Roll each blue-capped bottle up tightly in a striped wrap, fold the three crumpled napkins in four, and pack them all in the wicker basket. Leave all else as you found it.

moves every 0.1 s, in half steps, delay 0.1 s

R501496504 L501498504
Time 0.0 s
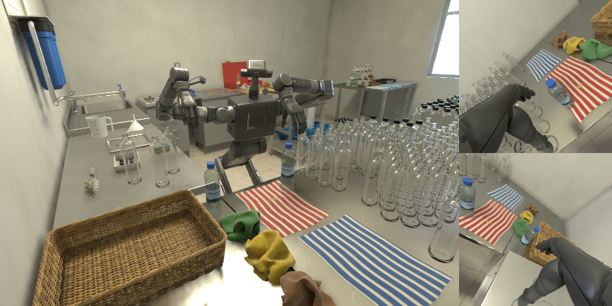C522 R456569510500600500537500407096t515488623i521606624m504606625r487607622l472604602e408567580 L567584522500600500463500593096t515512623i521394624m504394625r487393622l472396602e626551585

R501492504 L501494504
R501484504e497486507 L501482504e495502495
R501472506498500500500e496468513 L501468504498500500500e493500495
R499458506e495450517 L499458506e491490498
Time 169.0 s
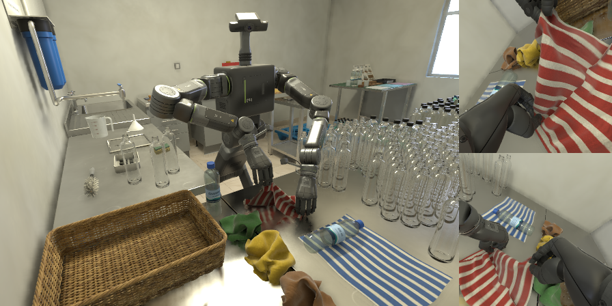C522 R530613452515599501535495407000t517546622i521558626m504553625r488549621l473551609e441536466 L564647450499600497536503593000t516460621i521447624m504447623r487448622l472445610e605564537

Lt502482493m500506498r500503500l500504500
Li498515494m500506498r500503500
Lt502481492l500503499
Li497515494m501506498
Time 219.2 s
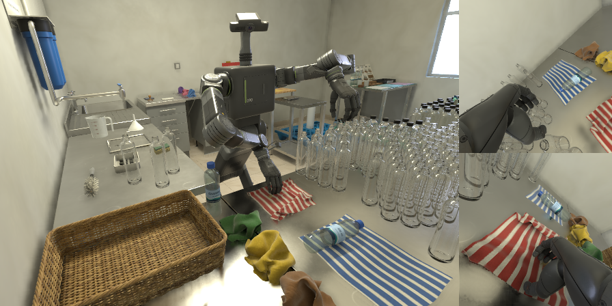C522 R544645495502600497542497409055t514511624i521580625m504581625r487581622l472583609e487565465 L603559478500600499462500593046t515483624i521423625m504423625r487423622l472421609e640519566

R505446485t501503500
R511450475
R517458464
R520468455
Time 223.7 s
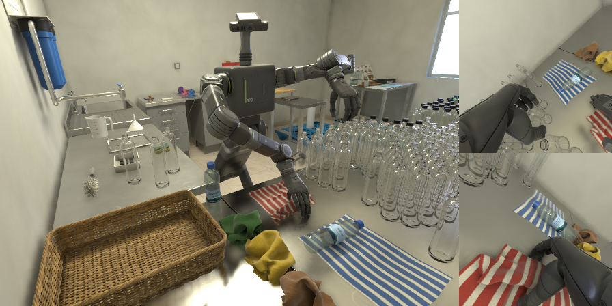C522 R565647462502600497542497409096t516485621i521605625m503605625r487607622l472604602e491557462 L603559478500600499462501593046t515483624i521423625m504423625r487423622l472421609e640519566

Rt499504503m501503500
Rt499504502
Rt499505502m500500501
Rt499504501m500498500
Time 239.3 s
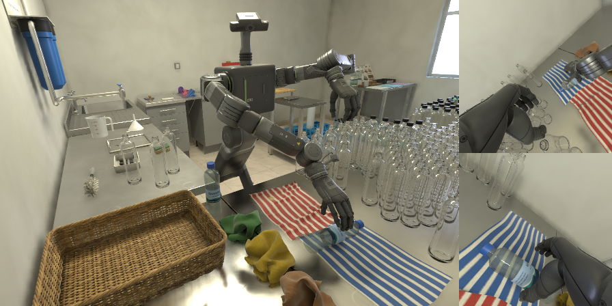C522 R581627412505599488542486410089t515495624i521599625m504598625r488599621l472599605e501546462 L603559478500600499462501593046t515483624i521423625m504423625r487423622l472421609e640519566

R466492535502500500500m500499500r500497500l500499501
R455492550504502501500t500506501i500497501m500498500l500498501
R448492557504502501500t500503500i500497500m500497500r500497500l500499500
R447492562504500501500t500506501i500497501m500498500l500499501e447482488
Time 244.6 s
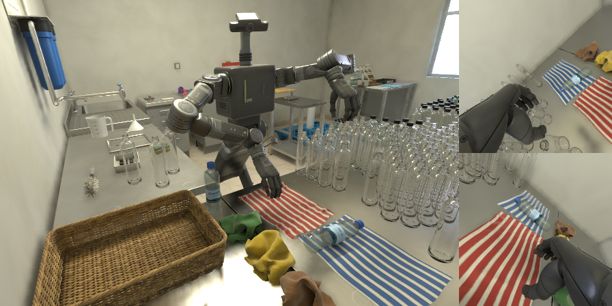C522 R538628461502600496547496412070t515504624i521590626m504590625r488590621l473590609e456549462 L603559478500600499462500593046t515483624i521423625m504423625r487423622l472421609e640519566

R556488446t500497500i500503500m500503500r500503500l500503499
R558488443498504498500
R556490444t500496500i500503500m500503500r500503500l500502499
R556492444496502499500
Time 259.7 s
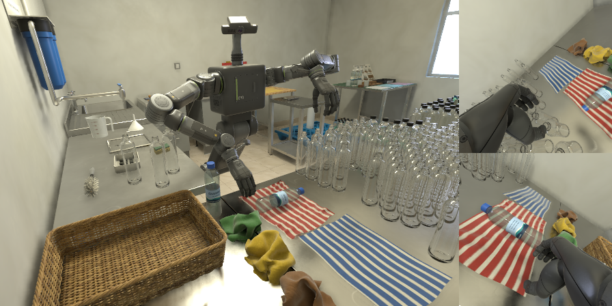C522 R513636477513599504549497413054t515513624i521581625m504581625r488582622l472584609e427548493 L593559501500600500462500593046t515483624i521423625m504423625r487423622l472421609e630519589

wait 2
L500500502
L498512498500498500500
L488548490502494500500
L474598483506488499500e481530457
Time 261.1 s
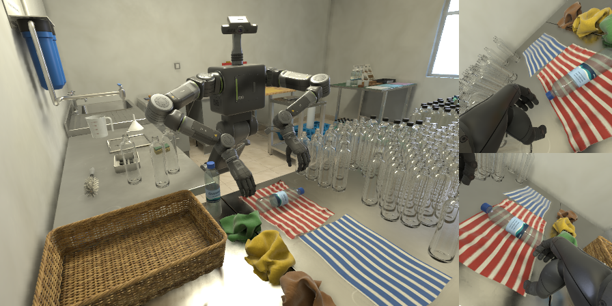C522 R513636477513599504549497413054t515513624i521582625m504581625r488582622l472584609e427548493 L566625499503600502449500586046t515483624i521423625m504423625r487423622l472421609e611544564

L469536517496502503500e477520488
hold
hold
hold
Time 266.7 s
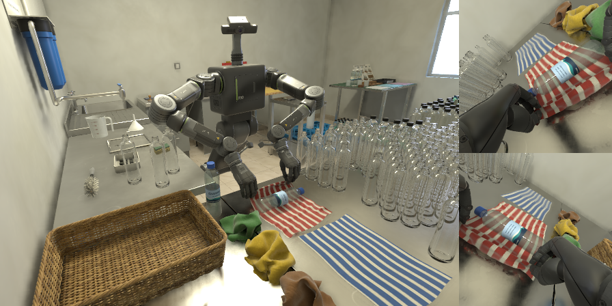C522 R517637471516599506550497413000t515545622i521557626m504555625r487551622l473554609e431548491 L561636496501600498450502587000t519453621i523441626m504447624r487449622l472447609e606557563

R513466483m500498499 L511466484
R516470478 L514472479
R517476474 L517478474
R519484472 L519484472
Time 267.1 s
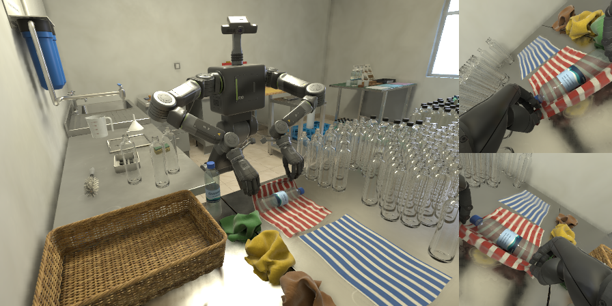C522 R520631467516599506550497413000t515545622i521557626m504554624r487551622l473553609e431545490 L563631492501600498450502587000t519453621i523441626m504447624r487449622l472448609e607553563

R518488470 L518488470
R517492472 L517492472
R516494476 L516496476
R514496481 L513496481e493494493
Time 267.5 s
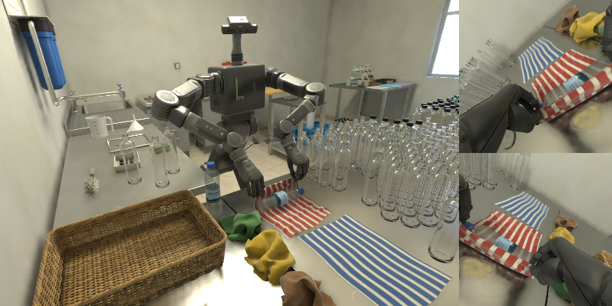C522 R523629461516599506550498413000t515545622i521557626m504554624r487551622l473553609e434544488 L567629486501600499450502587000t519453621i523441626m504447624r487449622l472448609e606552562

R509498486 L510498488
R508500488 L510498488
R510500488 L510500488
R511498484 L511500484
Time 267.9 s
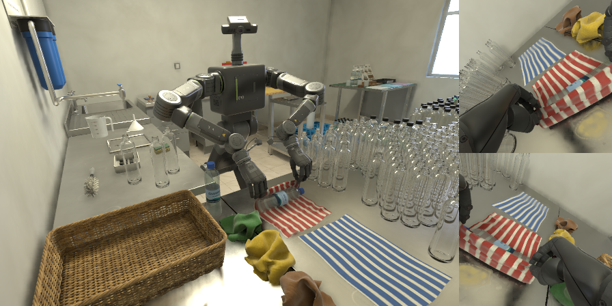C522 R525629457516599506550498413000t515545622i521557626m504554624r487551622l473553609e437544487 L569629482501600499450502587000t519453621i523441626m504447624r487449622l472448609e605551561

R511498484 L511500484
R511498484e521492492 L511500484
R511500484e521492492 L511500485
R513498483e515500495 L511500484
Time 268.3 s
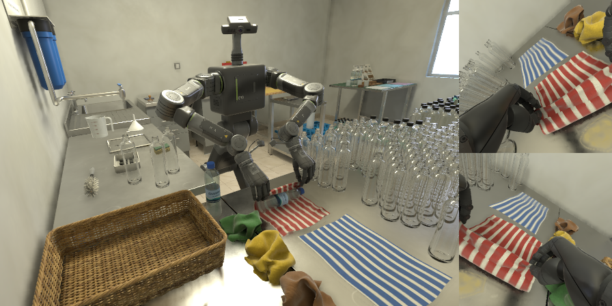C522 R528630454516599506550498413000t515545622i521557626m504554624r487551622l473553609e440543486 L571629479501600499450502587000t519453621i523441626m504447624r487449622l472448609e604552560

R511498484e517500494 L513498483
R511498484e517498494 L511496484
R511498484 L511498484
R511498484 L511498484
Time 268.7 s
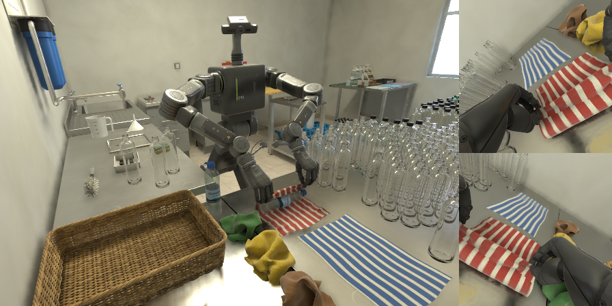C522 R530630450516599506550498413000t515545622i521557626m504554624r487551622l473553609e444543485 L573630475501600499450502587000t519453621i523441626m504447624r487449622l472448609e602552559

R511498484 L513498483
R511498484 L511498484
R511498484 L511498484
R511496485 L509498486
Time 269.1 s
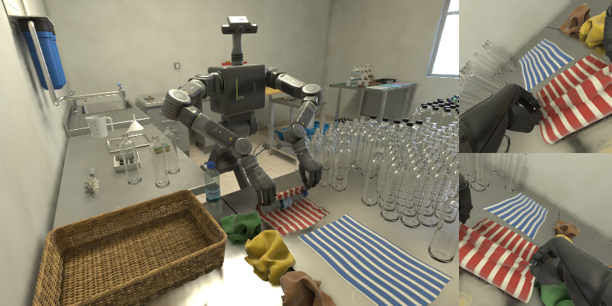C522 R532630446516599506550498413000t515545622i521557626m504554624r487551622l473553609e447543484 L576630471501600499450502587000t519453621i523441626m504447624r487449622l472448609e600553558

R510496488 L510498488
R507496493 L507498493
R504496497
hold
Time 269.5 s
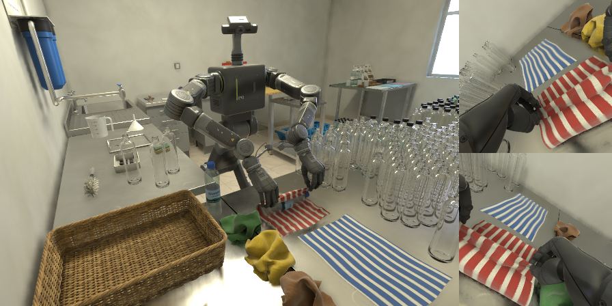C522 R534630443516599506550498413000t515545622i521557626m504554624r487551622l473553609e449543483 L577630468501600499450502587000t519453621i523441626m504447624r487449622l472448609e598554557

hold
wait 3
L503498504
hold
hold
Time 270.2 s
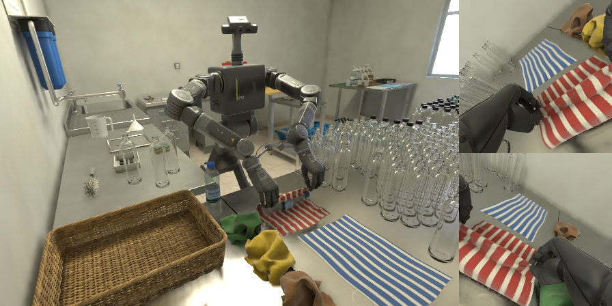C522 R534630443516599506550497413000t515545622i521557626m504554624r487551622l473553609e449543483 L577630468501600498450502587000t519453621i523441626m504447624r487449622l472448609e598554557

hold
R500498502
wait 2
R502498500 L502498500t500483492e496510501
R504498497t501503499i499494498m500499500r500501500l500502500 L504498497t499489495i498514495m500502499r500498500l500498500e497514505
R505498495t500495501i500500499m500503501r500506500l500505500 L505498495t497503501i498506498m500497501r500493500l500495500e495514503
R505496495t500491502i500501500m500504501r500507500l499507500 L505496495t497511503i499501499m500495501l500492500e494514501
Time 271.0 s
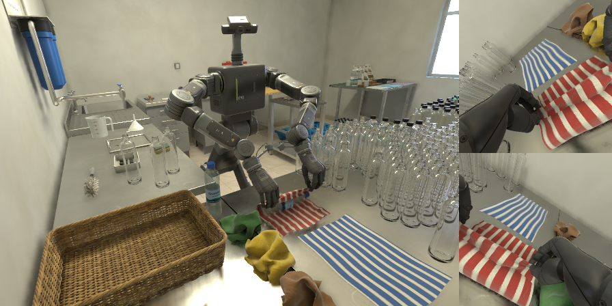C522 R534630442516599506550497413000t515545622i521557626m504554624r487551622l473553609e450543483 L578630468501600498450502587000t519453621i522441626m504447624r487449622l472447609e598555558

R505496495t500486502i500507500m500509501r501510500l499509500 L505496495t497516503i499496499m500491501r500490500l500490500e492514502
R503496495t500493501i500503500m500503500r500504500l500504500 L505498495t498512503i500498500m500496501r500496500l500495500e492514502
R503496495t500492500i500506500m500506500r500507500l500507500 L505496495t499509501i500493500m500493500r500493500l500493500e492512500
R505498495t500498500i500502500m500501500r500502500l500503500 L503500495t500502500i500498500m500498500r500497500l500497500e492512502
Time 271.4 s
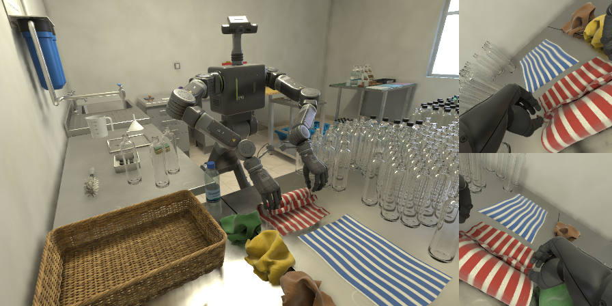C522 R535630441516599506550497413013t515533624i521561625m504561625r488561622l472562609e451542483 L579630466501600498450502587014t515468624i521439625m504439625r487439622l472437609e597558558

R505498497t500494500i500507500m500506500r500507500l500507500 L505498495t500505499i500493500m500493500r500493500l501493500e489512498
R505498497t500498500i500502500m500502500r500502500l500502500 L505496495t500501500i500498500m500499500r500498500l501498500e490512500
R503498495t500493500i500506500m500507500r500507500l500507500 L505496497t500506500i500494500m500494500r500494500l500494500e492512500
R505496495t500498500i500502500m500502500r500502500l500502500 L504496497t500502500i500498500m500498500r500498500l500498500e492512500
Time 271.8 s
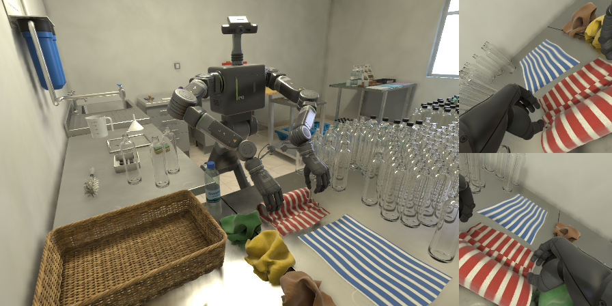C522 R536630440516599506550497413023t515528624i521566625m504566625r487566622l472568609e453542483 L580630464501600498450502587024t515473624i521434625m504433625r487433622l473431610e596560558

R504488497t500493500i500507500m500507500r500506500l500507500 L504490499t500506500i500494500m500494500r500494500l500494500
R502478500t500498500i500502500m500502500r500501500l500502500 L502480500t500502500i500498500m500498500r500498500l500498500
R500470502t500493500i500506500m500506500r500506500l500506500 L502470502t500507500i500494500m500494500r500494500l500494500
R500466502t500498500i500502500m500502500r500502500l500501500 L500466502t500502500i500498500m500498500r500498500l500498500
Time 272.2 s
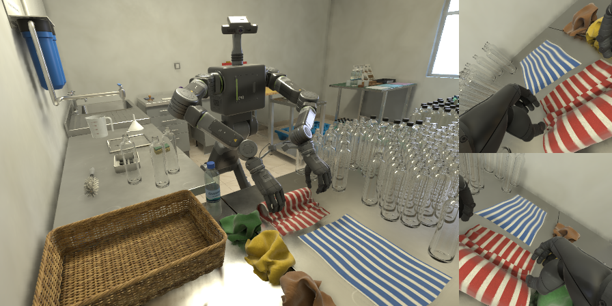C522 R536629438516599506550497413034t515523624i521571625m504572625r487571622l472574610e453541482 L580628464501600498450502587034t515477624i521429625m504429625r487428622l473426610e596561558

R502464502t500493500i500506500m500506500r500507500l500506500 L502464502t500507500i500494500m500494500r500494500l500494500
R502464500t500498500i500502500m500502500r500502500l500502500 L502466500t500502500i500498500m500498500r500498500l500498500
R502468502t500494500i500506500m500506500r500506500l500506500 L502468500t500506500i500494500m500494500r500494500l500494499
R500474502i500504500e498480500 L500472502i500496500
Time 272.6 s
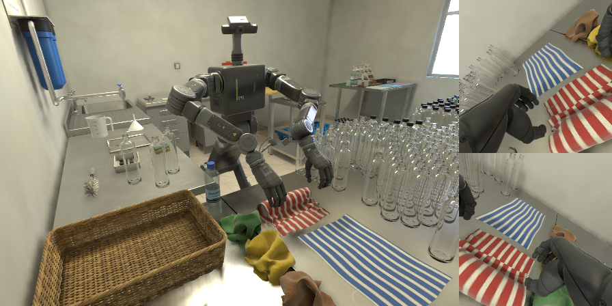C522 R536622438516599506550497413045t515517624i521576625m504577626r487577622l472579610e452538482 L581622463501600498450502587044t515483624i521423625m504423625r487423622l472421610e597558558

R500482502 Ll500497500
hold
hold
hold
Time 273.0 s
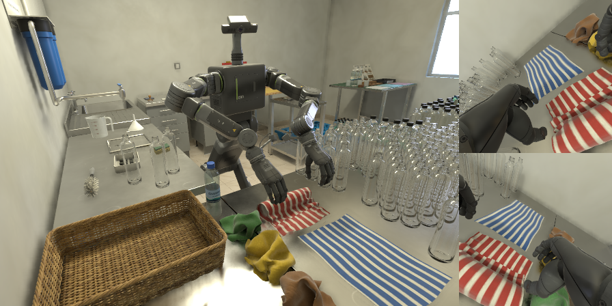C522 R537619438516599506550497413052t514513624i521580625m504581626r487581622l472583610e451535482 L581619463501600498450502587052t514487624i521420625m504419626r487419622l472417609e598556558

hold
L501476506500502500500t501499500i500501500m500501500r500501500l500501500
L502454510500504500500r500502500l500502500
L503432516500506502500t501494500i500502500m500502500
L504426520502506502500t500498500i500502500m500502500r500502500e530460508
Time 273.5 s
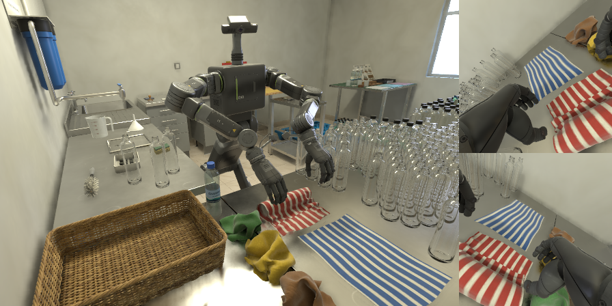C522 R536619438516599506550497413052t514513624i521580625m504581626r487581622l472583610e452535482 L581615463501600498451502587051t515486624i521420625m504420626r487420622l472418609e600554559

L507422523502506502500t500496500i500502500l500501500e533456512
L508422527502506502500t499500500i499500500
L510422531502506502500t500501500i500501500m500501500l500501500
L511424533502506500500
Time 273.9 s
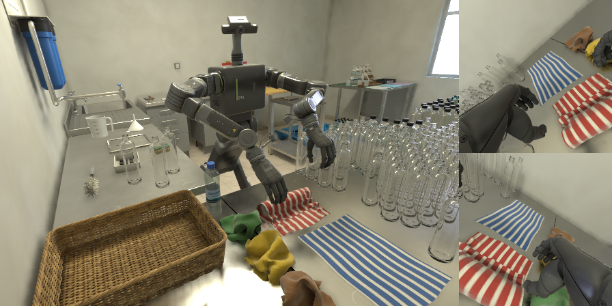C522 R537619438516599506550497413052t514513624i521580625m504581626r487581622l472583610e451536482 L582600468500600499455501589045t515482624i521422625m504422626r487422622l472420609e607547561

R501498504 L513424536500506500500t500501500
L514428538500506500500
L519432541500506500500e534460528
L519434545502506500500e535460534
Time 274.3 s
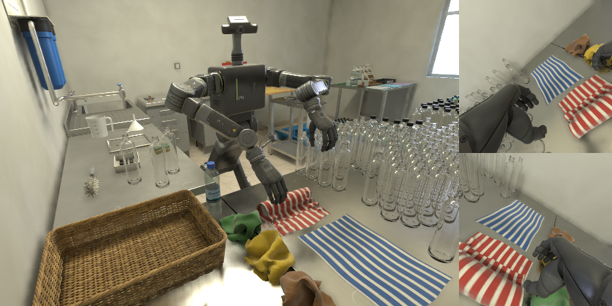C522 R537619438516599506550497413052t514513624i521580625m504581626r487581622l472583610e451536482 L584586474500600499459501591046t515484625i521423625m504422626r487422622l472420609e614540566

L522436551
L523438553500504502500
L523442554
L522444557
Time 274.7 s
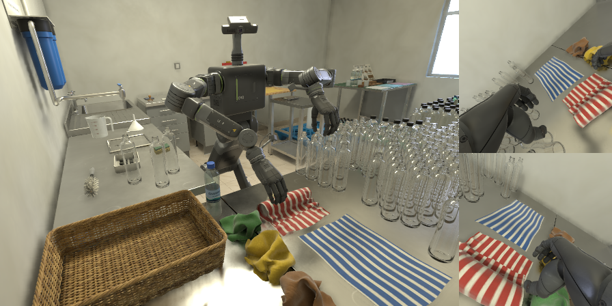C522 R537619438516599506550497413052t514513624i521580625m504581626r487581622l472583610e451536482 L588573483500600500462500592046t515484625i521423625m504422626r487422622l472420609e621533574

L519448562
L517452564
L516462560
L512470551
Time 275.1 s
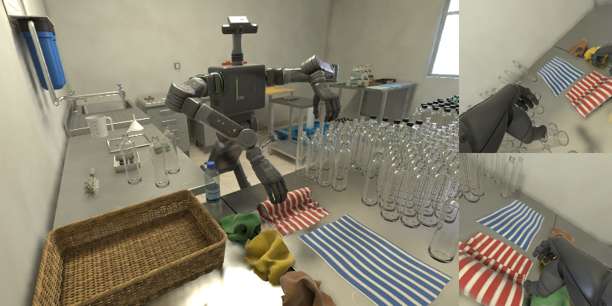C522 R537619438516599506550497413052t514513624i521580625m504581626r487581622l472583610e451536482 L592563495500600499462500593046t515484625i521423625m504422626r487422622l472420609e628529583

L506486531502502500500
L503494514
hold
hold
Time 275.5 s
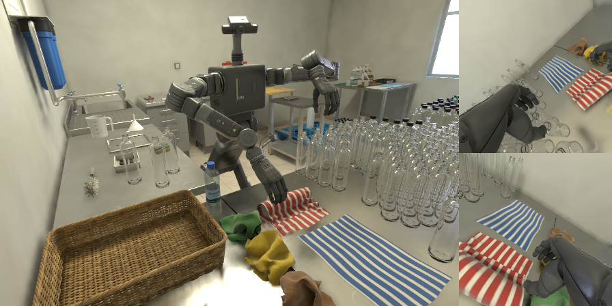C522 R537619438516599506550497413052t514513624i521580625m504581626r487581622l472583610e451536482 L594559501500600500463500593046t515484625i521423625m504422626r487422622l472420609e630528587

Rt505502501i500504500
Rt529516499i501519498m500511501r500505500
Rt550539487i503541489m500535500r499521500l497508497
Rt548559469i504547481m501555489r497541493l493521492
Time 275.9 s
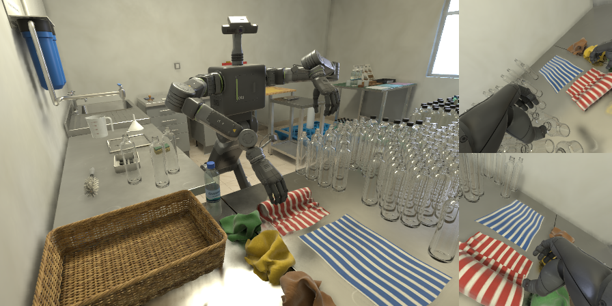C522 R537619438516599506550497413053t525517625i521587625m504584626r487582622l472583610e451536482 L594559501500600500463500593046t515484625i521423625m504422626r487422622l472420609e630528587

Rt519567456i504539476m501555477r496547483l490530485
Rt491554462i503521483m501535478r497539478l492525484
Rt485531477i502510490r498521484l495515487
Rt489512492i501505495m500505494r499509491l498507493
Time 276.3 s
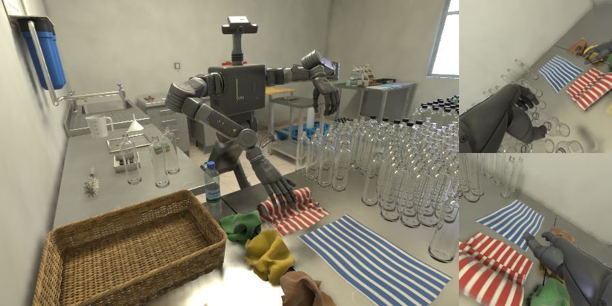C522 R537619438516599506550497413037t569591582i526639601m504648607r483635607l463613596e451536482 L594559501500600500463500593046t515484625i521423625m504422626r487422622l472420609e630528587

Rt493503500r500503496l498506494
R504500509496500501500t496501500i500501499
R512502520490502500500t498501500m500501500r500501499
R521508533484502499500l500501499
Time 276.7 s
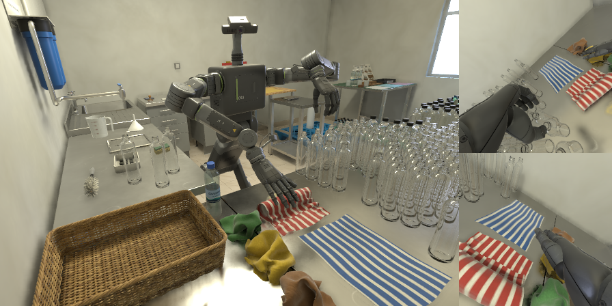C522 R537619438516599505550497413030t556603575i527644597m504653602r483644598l460622586e451536482 L594559501500600500463500593046t515484625i521423625m504422626r487422622l472420609e630528587

R529512541477504497500
R532516547475504497500
R535516550475504497500t501500500
R533520551475504497500e529540500
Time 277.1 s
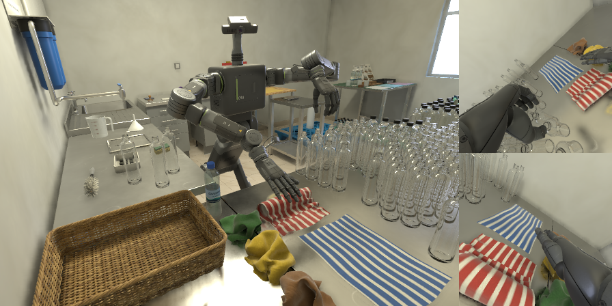C522 R542622445517598491547484413030t556604575i527644597m504654602r483645597l460623585e452543483 L594559501500600500463500593046t515484625i521423625m504422626r487422622l472420609e630528587

R531522551475504499500t499500500
R531524553477502498500t497501500
R529524551480502500500
R527526552482502500500t499501500
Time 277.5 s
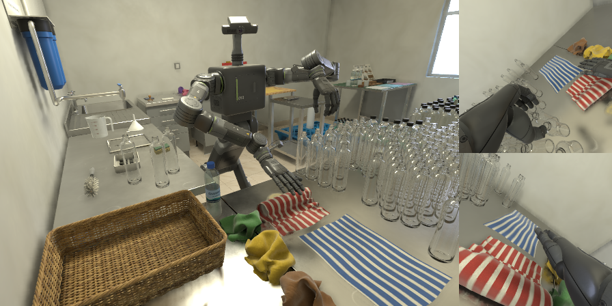C522 R548626454518595475545469416030t556604574i527644597m504654602r483645598l460623585e458551483 L594559501500600500463500593046t515484625i521423625m504422626r487422622l472420609e630528587

R524526550482502500500t501500500
R522528551484500501500e547538511
R522530551484500501500t501500500e547536513
R522532547486500501500t502499500e546538515
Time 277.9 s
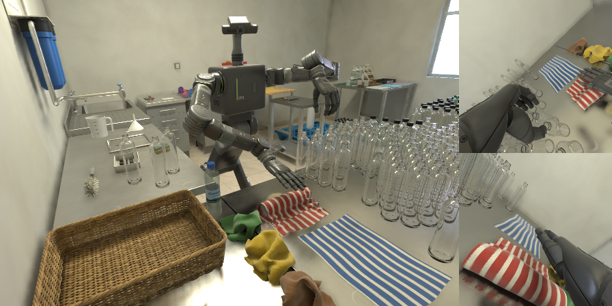C522 R553631463517591463544459420030t555604574i527644597m504654602r483645598l460623585e466560485 L594559501500600500463500593046t515484625i521423625m504422626r487422622l472420609e630528587

R517540544484502501500t499500500e545546520
R513546534484502499500e539548523
R506552521484500499500t499500500e532546526
R502552510485498499500e523540524
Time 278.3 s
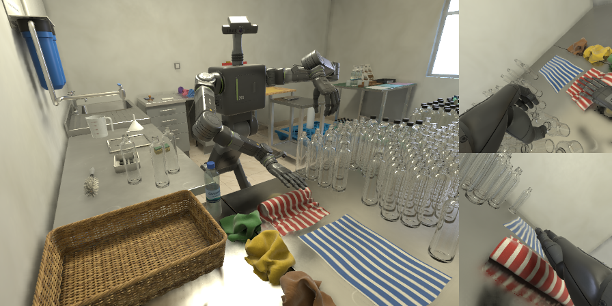C522 R557639471517587453543451425030t555604574i527644597m504654602r483645598l460623585e475568489 L594560501500600500463500593046t515484625i521423625m504422626r487422622l472420609e630528587

R499546504489498498500e517534521
R499534504
R498514502498500498500
hold
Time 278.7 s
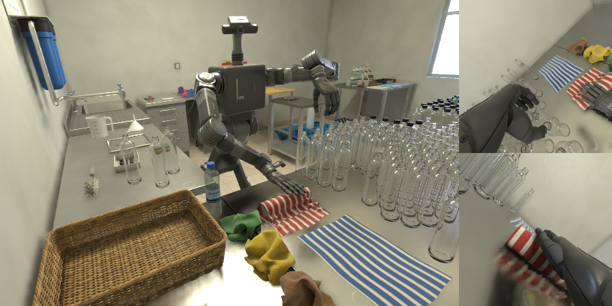C522 R557649472518583447544445429030t555604574i527644597m504654602r483645598l460623585e479575493 L594560501500600500463500593046t515484625i521423625m504422626r487422622l472420609e630528587

hold
hold
R505504503505500493500
R509510504507500486500
R507512505506500489500
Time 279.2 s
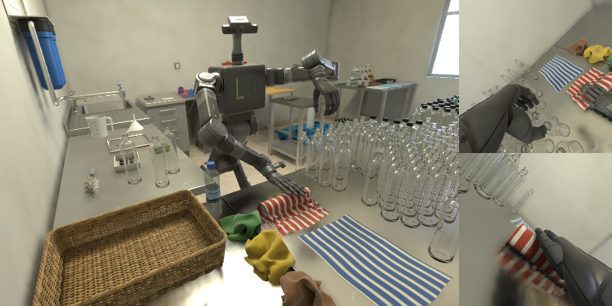C522 R558649472520583447542444429030t555604574i527644597m504654602r483645597l460623585e479576493 L594559501500600500463500593046t515484625i521423625m504422626r487422622l472420609e630528587

R503510504
R498508502
R498506502
R498502502
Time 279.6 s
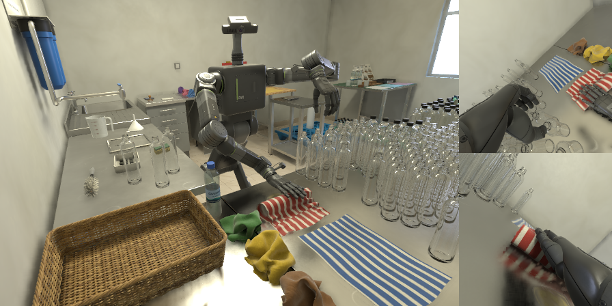C522 R559652473524583449540444427030t555604574i527644597m504654602r483645598l460624585e479578495 L594559501500600500463500593046t515484625i521423625m504422626r487422622l472420609e630528587

hold
Rl500498502
hold
Rl500498502
R498500500l501498502
R498502500
R497504505
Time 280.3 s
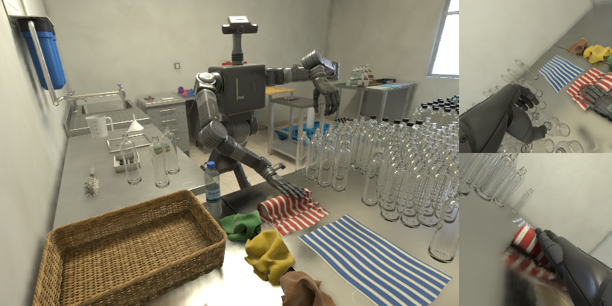C522 R559652473524583449540444427030t555604574i527644597m504654602r483645598l460623584e479578495 L594559501500600500463500593046t515484625i521423625m504422626r487422622l472420609e630528587

R496504511l500498502
R493502516l500497503
R490502520e498502500
R486502523l500497504e498502500
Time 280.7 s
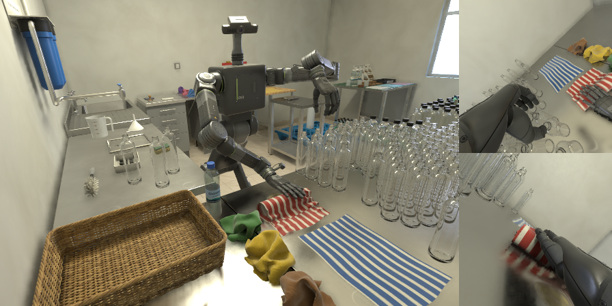C522 R559653474524583449540444428030t555604574i527644596m504654602r483645598l460624583e478579495 L594559501500600500463500593046t515484625i521423625m504422626r487422622l472420609e630528587

R487502525e496504501
R487502525l500496505e495506503
R487504525i500499501e495506503
R487504525l500495506
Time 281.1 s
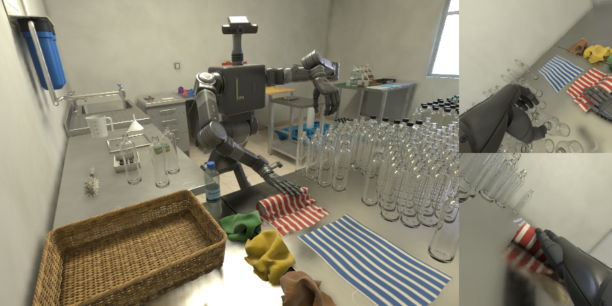C522 R556652478524582448540443428030t555604574i527644596m504654602r483645598l460625583e478579495 L594560501500600500463500593046t515484625i521423625m504422626r487422622l472420609e630528587

R486504523
R486504523l501494507
R488504521
R491504514l501494507
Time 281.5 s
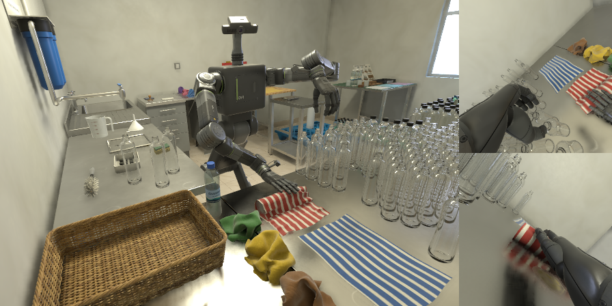C522 R554652483524582448540443428030t555604574i527644596m504654602r483645598l460624584e477580496 L594559501500600500463500593046t515484625i521423625m504422626r487422622l472420609e630528587

R495506507l501494506
hold
hold
Rl500494506
Ri500499502
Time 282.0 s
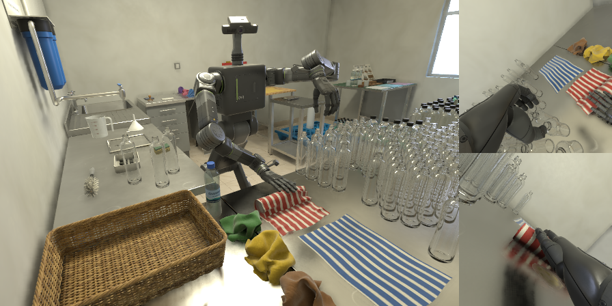C522 R553652484524582448540443428030t555604574i527644596m504654602r483645598l460623585e476581496 L594559501500600500463500593046t515484625i521423625m504422626r487422622l472420609e630528587

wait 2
Ri500499501
hold
R498506502
Ri499498502
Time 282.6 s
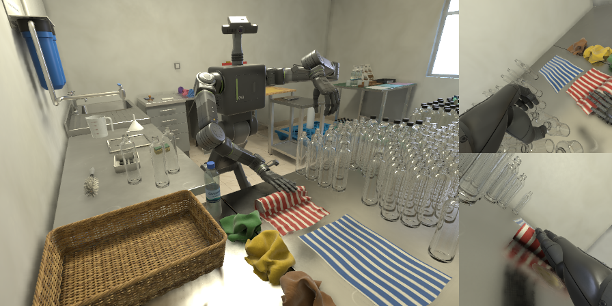C522 R553652484524582448540443428030t555604574i527644596m504654602r483645598l460623585e476581496 L594559501500600500463500593046t515484625i521423625m504422626r487422622l472420609e630528587

Rl501495506
R501506496i500498502
R504506491i500498502
R507506484
